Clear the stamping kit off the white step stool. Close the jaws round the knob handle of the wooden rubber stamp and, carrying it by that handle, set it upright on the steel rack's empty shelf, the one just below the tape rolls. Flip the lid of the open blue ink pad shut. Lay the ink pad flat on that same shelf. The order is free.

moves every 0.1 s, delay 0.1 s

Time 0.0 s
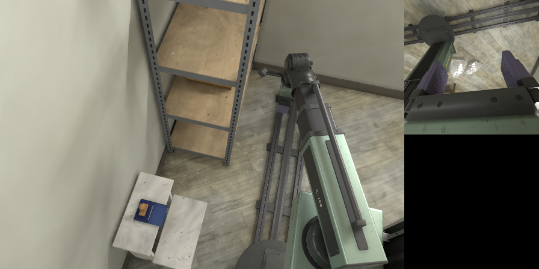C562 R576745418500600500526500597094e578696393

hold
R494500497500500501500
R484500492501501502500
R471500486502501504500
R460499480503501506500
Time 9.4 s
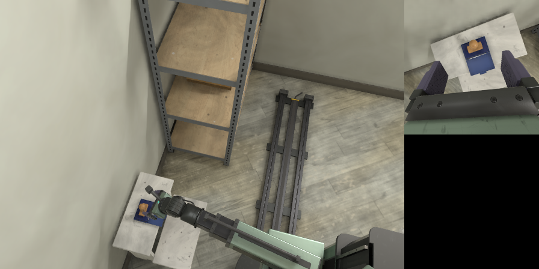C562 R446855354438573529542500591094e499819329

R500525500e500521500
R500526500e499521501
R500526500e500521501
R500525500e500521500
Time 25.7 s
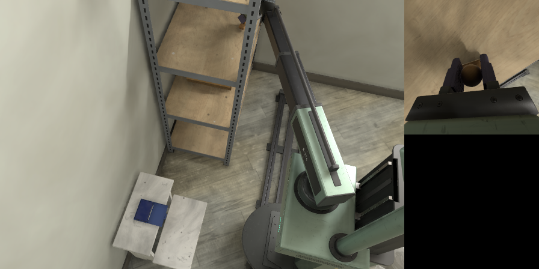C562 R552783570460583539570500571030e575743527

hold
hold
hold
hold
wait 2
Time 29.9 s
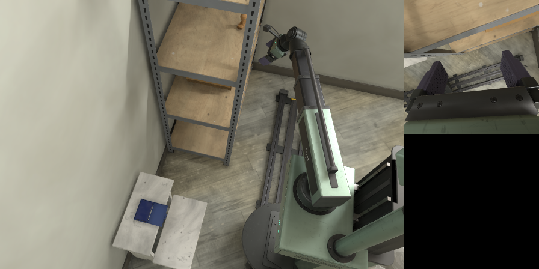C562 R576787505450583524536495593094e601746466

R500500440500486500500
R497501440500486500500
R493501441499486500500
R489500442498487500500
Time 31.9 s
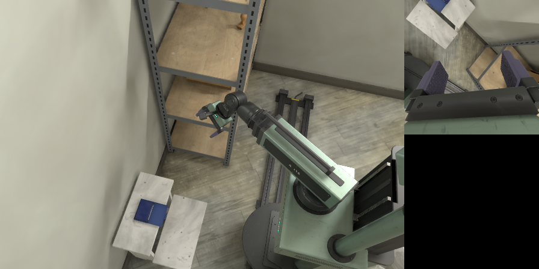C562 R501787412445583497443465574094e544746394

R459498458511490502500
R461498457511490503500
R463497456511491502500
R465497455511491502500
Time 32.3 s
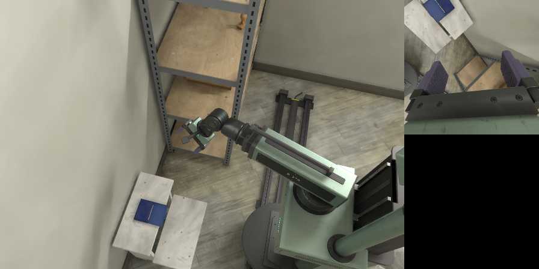C562 R484786393443582502434452558094e532746378

R466497454511491502500
R466498455511491501500
R466499455511491501500
R466498456511492501500
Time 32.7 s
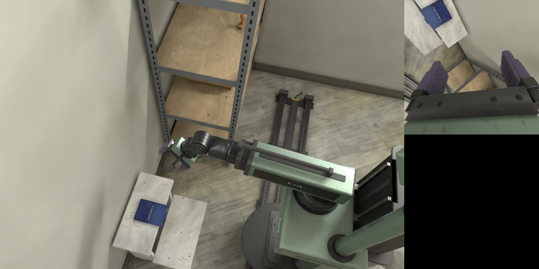C562 R469785373441581509428443539094e520746360

R470498461510493500500
R475498467508494500500
R482498476506495500500
R488499484504497500500
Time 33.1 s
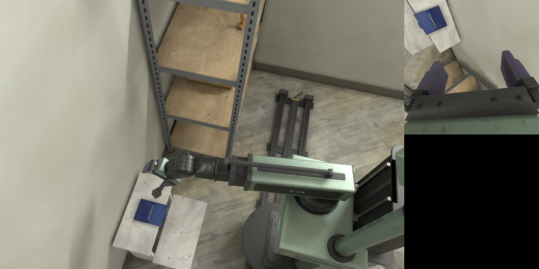C562 R457785358440579515425438523094e510746347

R494499492502498500500
R498499497
hold
hold
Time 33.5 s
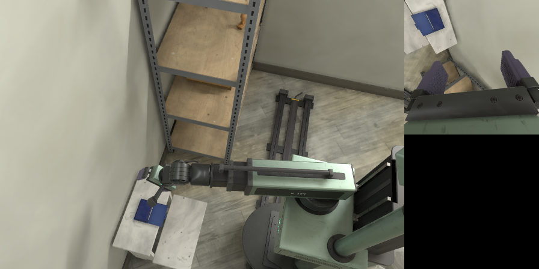C562 R455784355440578516424438520094e509746345

R500501500
R500503500
R499506500
R500509500e499509500
R500512500e500512500
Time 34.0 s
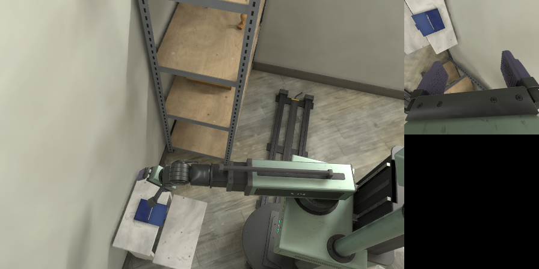C562 R455786355440578516424438520094e509748346

R500516500e499515500
R500519500e499519500
R500521500e499520500
R500524500e498521500
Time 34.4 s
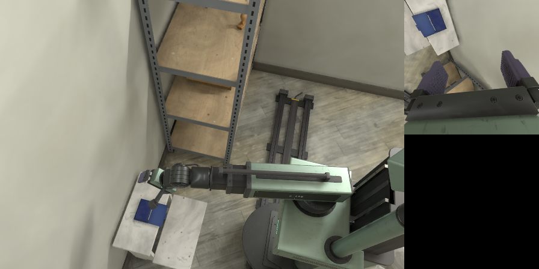C562 R455794354440578516424438520094e509757346

R500527500e497521500
R500527500e497521500
R500526500e498521500
R500526500e499521500
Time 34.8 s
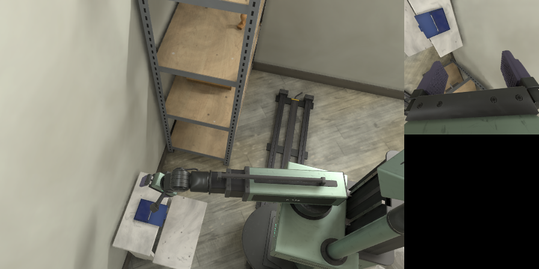C562 R455803354441579515423439520094e508764346

R500527500e499521500
R500526500e499521500
R500525500e500521500
R500527500e499521500
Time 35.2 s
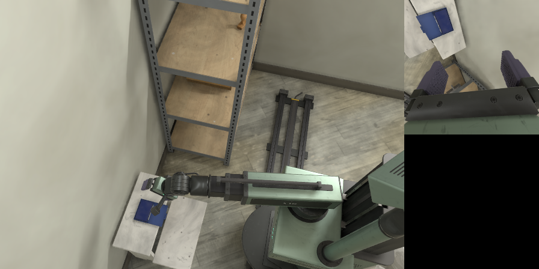C562 R455814354441580515423439520094e508777346

R500527500e499521500
R500527500e499521500
R500525500e500521500
R500525500e500521500
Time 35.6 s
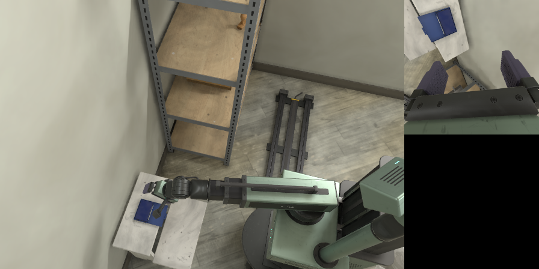C562 R455824354442580515423440520094e508787346

R500526500e499521500
R500527500e499521500
R500527500e499521500
R500525500e500521500
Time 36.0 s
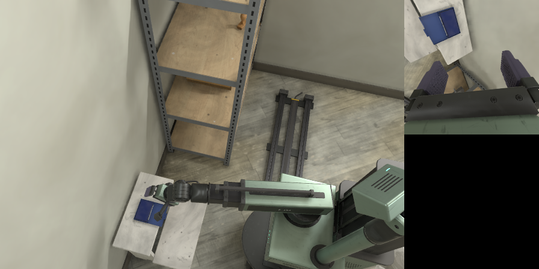C562 R455834354442580515423440520094e508797346

R500525500e500521500
R500526500e499521500
R500526500e499521500
R500526500e499521500
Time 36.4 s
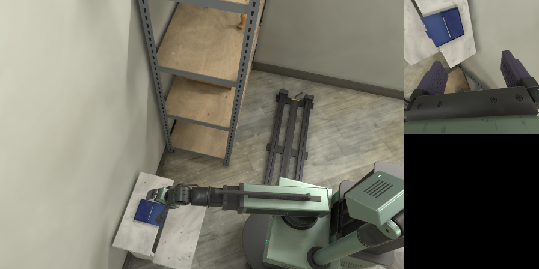C562 R455844354441580515423439520094e508807346

R500526500e499521500
R500526500e500521500
R500526500e499521500
R500525500e500521500
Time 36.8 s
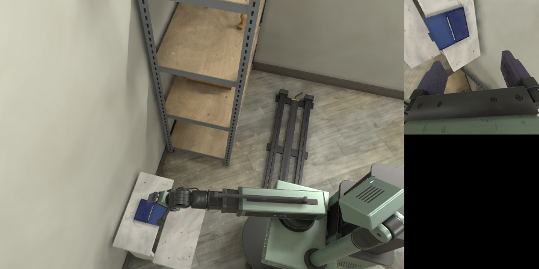C562 R455854354441580515423439520094e508817346

R500526500e500521500
R500526500e499521500
R500527500e499521500
R500525500e500521500
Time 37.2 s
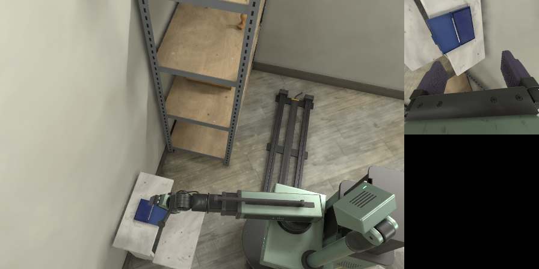C562 R455864354441580515423439520094e508827346

R500526500e500521500
R500526500e499521500
R500526500e500521500
R500524500e501521500
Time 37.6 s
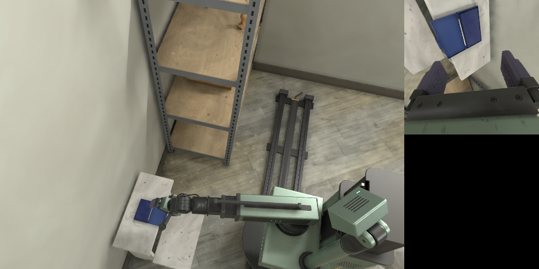C562 R454874354441580515423439520094e508837346

R500521500e502521500
R500518500e502519500
R500513500e501513500
R500508500e500508500
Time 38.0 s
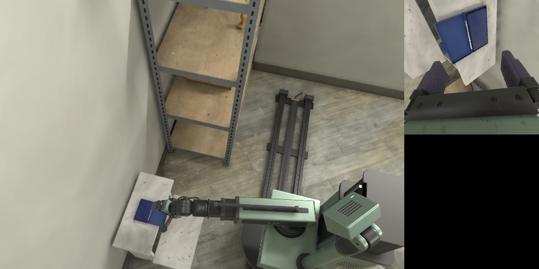C562 R454883354440578516424438520094e509845346

R500504500e500504500
hold
hold
R500501500
R500506500e500505500
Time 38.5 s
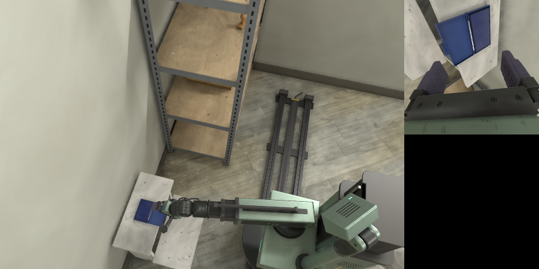C562 R454884354440578516424438520094e509846346

R500513500e500513500
R500521500e499519500
R500526500e498521500
R500528500e497522501
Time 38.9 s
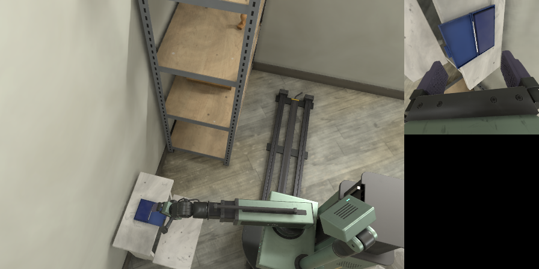C562 R455891354440579516424438520094e508854346

R500527500e498521500
R500525500e500521500
R501520500e503521499
R501511500
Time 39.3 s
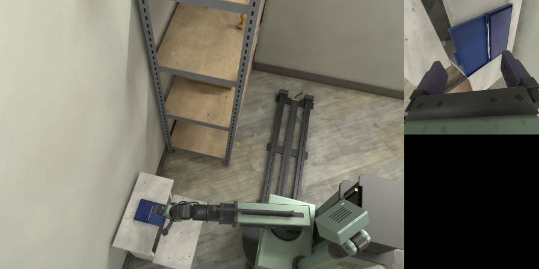C562 R454901354441579515423439520094e509864346

hold
hold
R494499501
R487499503500500501500
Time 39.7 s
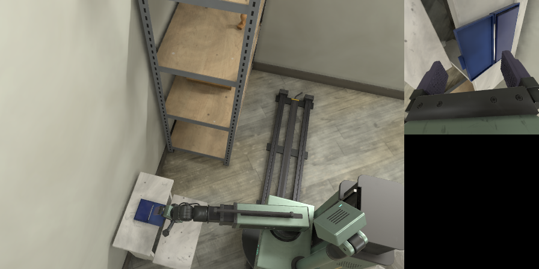C562 R454903355440578516424438520094e508865346

R484499504
R485499504
R488499503
R493499502500500501500
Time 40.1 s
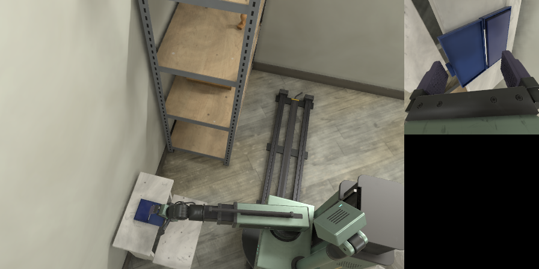C562 R448903356439578516425437520094e502865347

R497496500501500504500
R500491500502500508500
R502486500503500511500
R502482499504500514500
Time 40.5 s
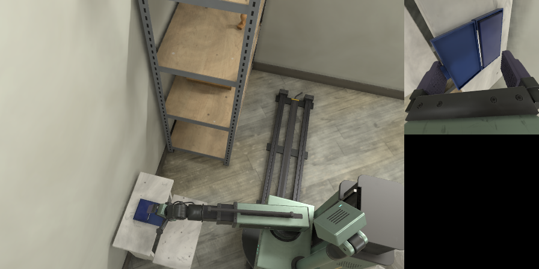C562 R447900357433572517430431518094e505865346

R501479499504501516500
R500477500504501516500
R498476501504500516500
R497475501504500516500
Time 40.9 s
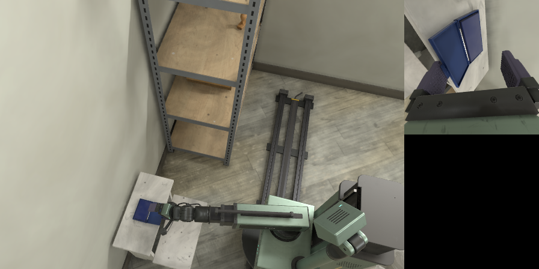C562 R447892356420556521446417515094e511865345

R494474501504500516500
R490473502505500516500
R479473505505500516500
R469477508503499513500
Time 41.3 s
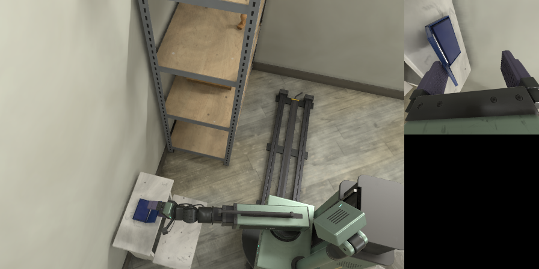C562 R443880357408531525470405508094e512865344

R462492510501500504500
R459507511499500495500
R465516510497500491500
R474520507497500489500
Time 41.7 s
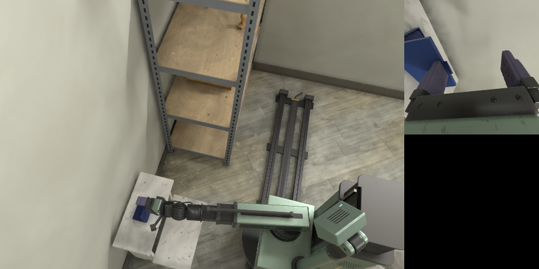C562 R426879362407529524472404507094e495864349

R480520505497500488500
R484519504497500488500
R488516503497500489500
R491514502498500491500
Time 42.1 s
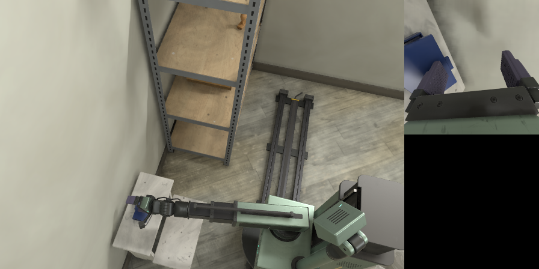C562 R418887364414546523456411512094e484865351

R494511502498500493500
R496509501498500494500
R497506501499500495500
R498504501
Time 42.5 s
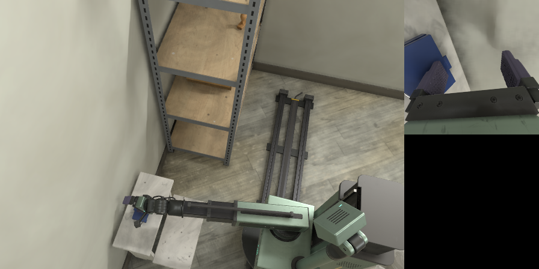C562 R415891365419555521447416514094e479865352

R499502500500500498500
hold
R500500500
hold
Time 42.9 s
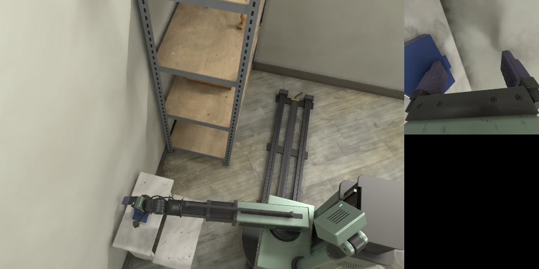C562 R415892365421557521445418514094e479864352

R500499500500500501500
R500494501498499505500
R501489501496497509500
R502489502491494509500
R504492503487492507500
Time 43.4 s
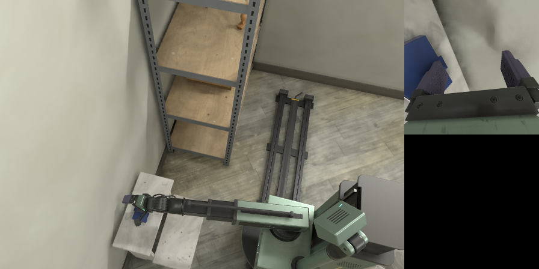C562 R415889365414550513453414518094e482864356

R505495504485491505500
R504497503484490502500
R504499502484490500500
R505500503484490498500
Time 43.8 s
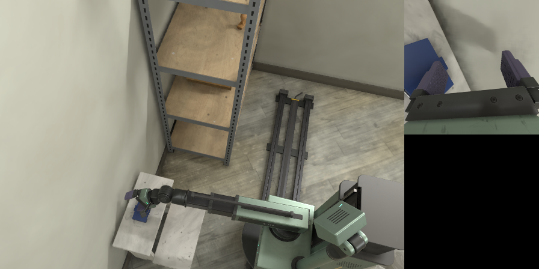C562 R418887366412547489452418532094e485864366

R506501503485490497500
R505501503485490495500
R506502503485490493500
R506503503486491492500
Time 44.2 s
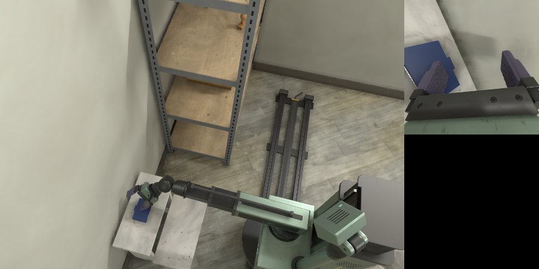C562 R420888368419548466441431542094e484864377

R506505503488491490500
R506506504488490489500
R507506504489490488500
R507507504491491486500
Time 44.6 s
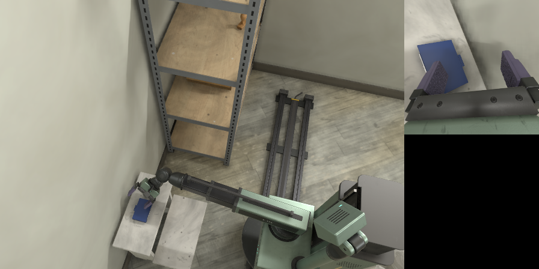C562 R423890369433551446426449544094e479865387

R507507504493491485500
R508508505494491484500
R508509505495492483500
R508510505496492483500
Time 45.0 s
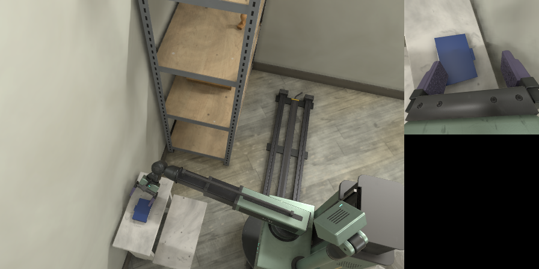C562 R427893371453558433412472538094e472864394

R508510506498492483500
R508510506500492483500
R506507505501494485500
R505505504501496489500
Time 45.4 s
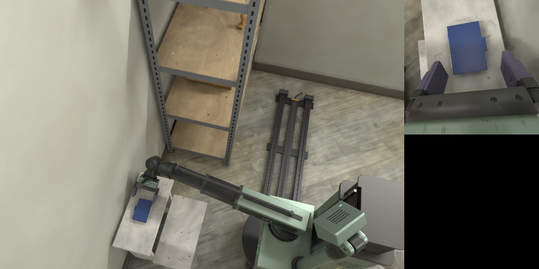C562 R430896373475565428404495528094e465865399

R503503503501498494500
hold
R500501500
hold
hold
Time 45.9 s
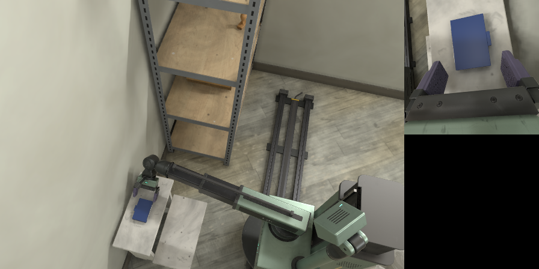C562 R431897374480567428404500526094e463864399

hold
R499504498503499499500
R499509495506499498500
R499512492510500497500
R498514491512500497500
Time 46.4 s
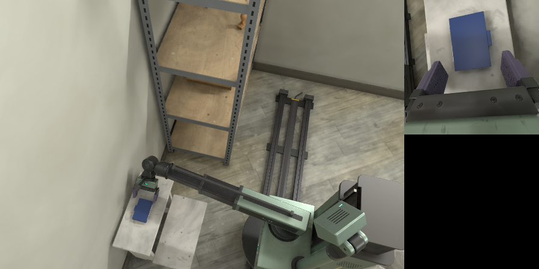C562 R430899373482570431403500526094e462865397

R498513492512500497500
R498511493510500497500
R499507495507500498500
R499505497505500499500
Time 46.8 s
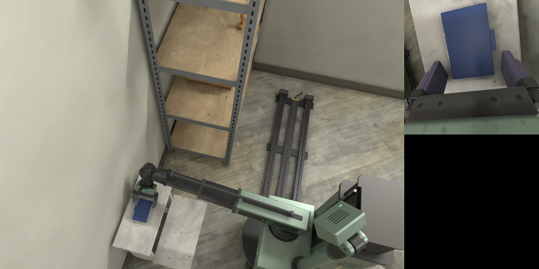C562 R429905369486582445403500526094e460865387

R500503498
R500501499501500500500
R500500500
R500499500500500500460
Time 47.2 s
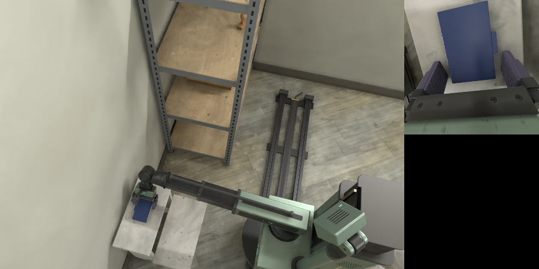C562 R429906368486584448403500526094e460865386

R500499500500500500460
R500500500500500500460
R500500500500500500460
R500500500500500500490
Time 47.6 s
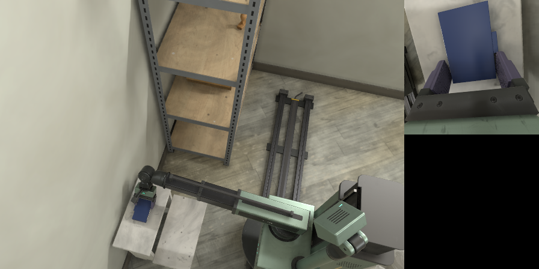C562 R429906368486584448403500526075e460865386

R500500500500500500490
R500500500500500500490
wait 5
R500498500
R500492500e500492500
R500483500e500484501
R500476500e500479502
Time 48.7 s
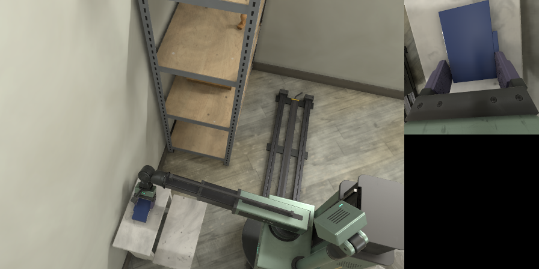C562 R429903368486584448403500526075e460861386

R500473500e500478503
R500473500e500479503
R500475500e500479501
R500480500e499479498
